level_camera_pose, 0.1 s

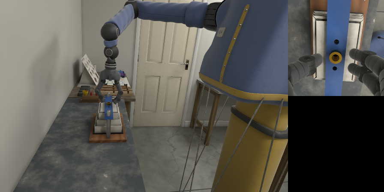R -164 374 973, -2 100 -1, 98 2 19, 48, tips 0 -36 176, 15 34 178, -15 34 178. Camera 551, 3 33 94, 100 -9 0
R459593493498600499598502519048t500500500i500500500m500500500

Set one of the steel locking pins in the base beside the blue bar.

R460589496500600500597500524027t500511500i500490500m500489500
